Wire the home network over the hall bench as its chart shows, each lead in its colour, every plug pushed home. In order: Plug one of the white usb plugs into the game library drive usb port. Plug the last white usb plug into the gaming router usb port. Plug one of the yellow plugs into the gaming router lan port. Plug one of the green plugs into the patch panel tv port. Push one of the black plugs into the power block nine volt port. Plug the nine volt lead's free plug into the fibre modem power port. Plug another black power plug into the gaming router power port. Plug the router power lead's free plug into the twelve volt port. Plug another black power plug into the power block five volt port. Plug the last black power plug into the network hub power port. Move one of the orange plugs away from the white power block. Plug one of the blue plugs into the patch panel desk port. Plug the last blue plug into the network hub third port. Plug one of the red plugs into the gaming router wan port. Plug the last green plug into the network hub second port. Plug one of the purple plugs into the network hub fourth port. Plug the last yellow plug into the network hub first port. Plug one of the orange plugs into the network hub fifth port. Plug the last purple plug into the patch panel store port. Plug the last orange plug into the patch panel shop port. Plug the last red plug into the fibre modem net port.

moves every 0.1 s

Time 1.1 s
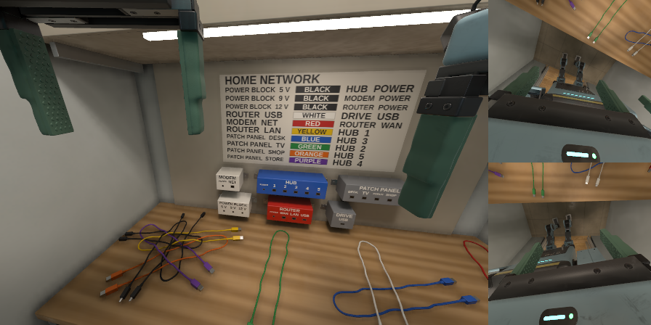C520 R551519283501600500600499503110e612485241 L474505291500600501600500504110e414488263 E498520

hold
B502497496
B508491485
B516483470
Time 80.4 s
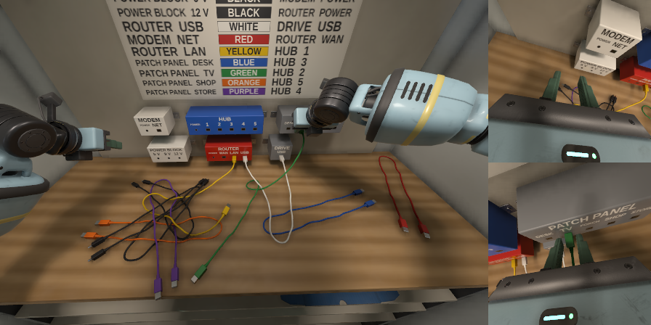C540 R549573384499571570600500501026e606529292 L406572356492566575599500510034e379584263 E500540

L506526508498475500500
R500499499 L506528508498473500500
R500492493501500500500 L506530507498472500500
R501484485501500500503 L507530506498472500500
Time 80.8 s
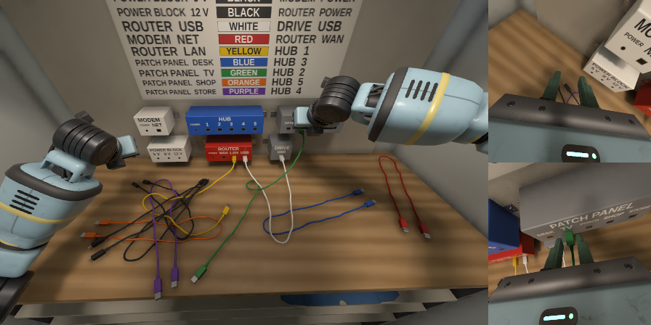C540 R549571381499571571600500501026e606528291 L408584360464568565587500549034e390590271 E500540

R506476474501500500500 L508529506498472499500
R514474467501499500507 L508529505498472499500
R532484468502497500500e537494469 L508529505498472499500
R548497473503496500500 L509529505498473499500
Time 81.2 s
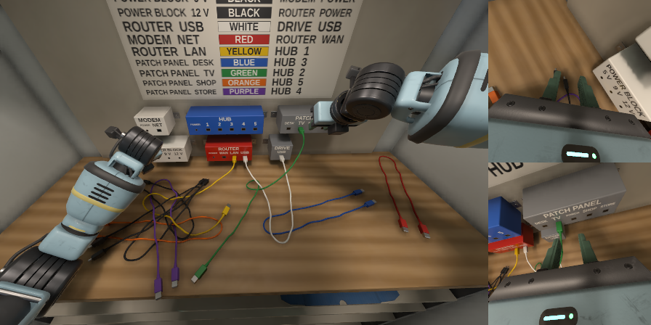C540 R556563370498569572600500503034e618524283 L411594362445569546564499577034e406593279 E500540

R556504476503496500500 L509525504498476500500
R555505477503496500500 L507521503498480500500
R548504479503497500500 L505516502499485499500
R540503483502497500500 L503512501500489499500
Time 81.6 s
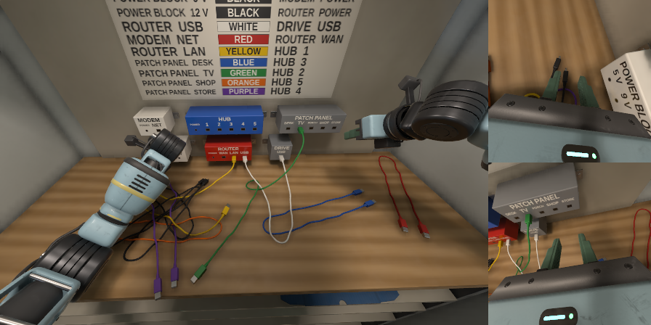C540 R581565359493565575600500509034e635531264 L413604364434571525535500594034e418593285 E500540

R530502487502498500500e517508469 L502506501500494500500
R522502491
R512501495500499500500
hold
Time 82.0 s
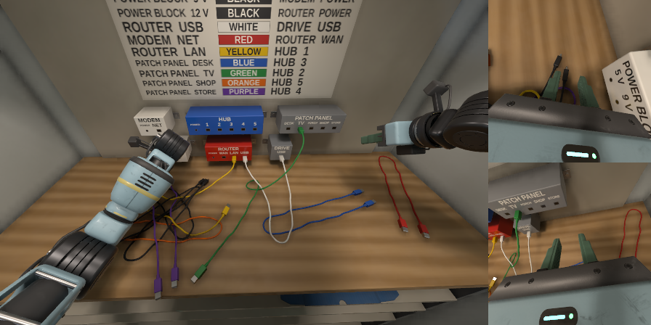C540 R589566356491565576599500511034e641534254 L414605364433571522532500595034e420592286 E500540

R500500500500500500500
hold
hold
L495507500500498500500
L490514500500495500500
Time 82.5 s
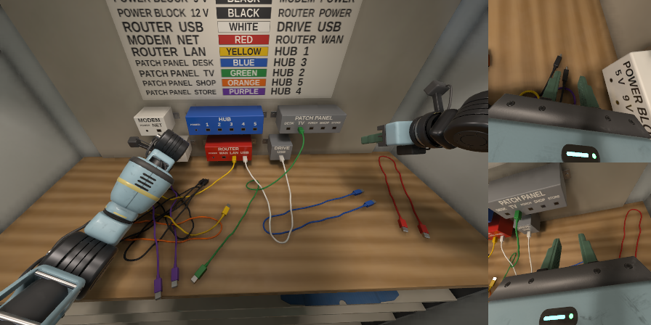C540 R589566356492564576599500511034e641534254 L413606364433571522531500595034e420593286 E500540

L488517499500494500500
L490515499500495500500
L492514500500496500500
L494512500
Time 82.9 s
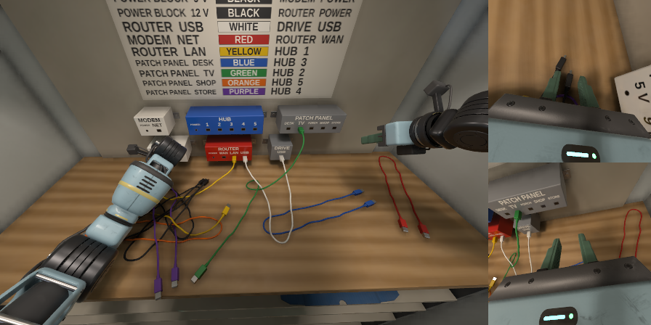C540 R589566356492564576599500511034e641534254 L409613364431571517524500597034e420594285 E500540

L497510500
L498508501
L499506501500500499500
hold
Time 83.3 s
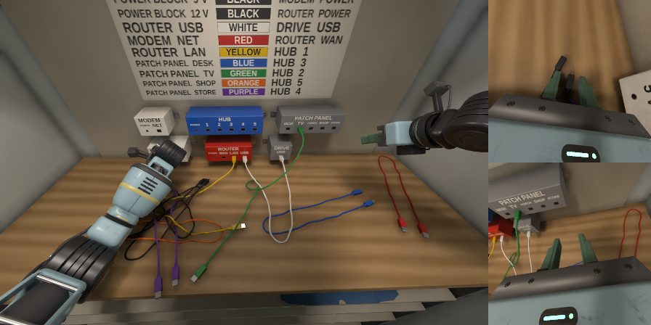C540 R588566356492564576599500511034e641534254 L408615365431570516523500597034e420594285 E500540

hold
hold
L501504500
L504502499
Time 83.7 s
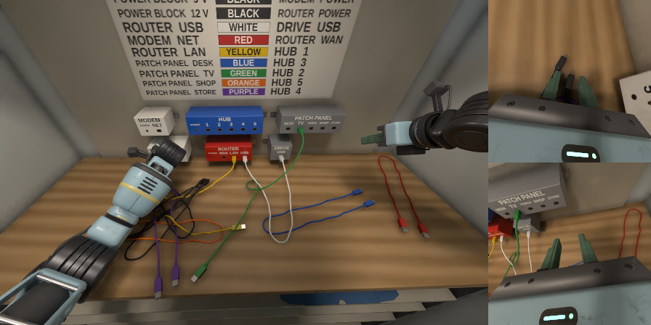C540 R588566356492564576599500511034e641534254 L408615364431571516523500597034e421594285 E500540

hold
hold
hold
hold
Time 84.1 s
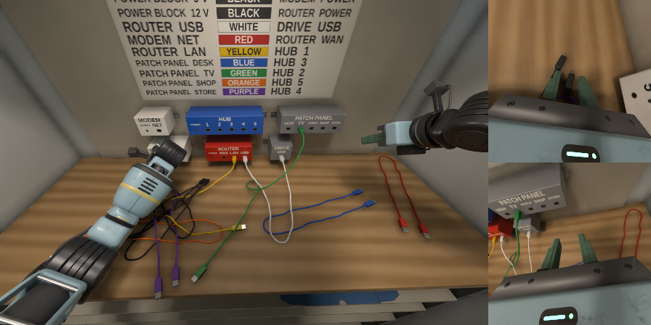C540 R589566356492564576599500511034e641534254 L408614364431571516523500597034e421594285 E500540

hold
hold
L502502500500500499466
hold
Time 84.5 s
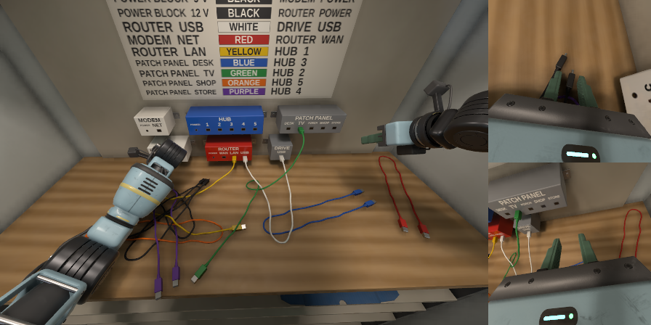C540 R589565356492564576599500511034e641534254 L408615364431571516523500597024e421595285 E500540

hold
L502503502
L501503502500500500500
hold
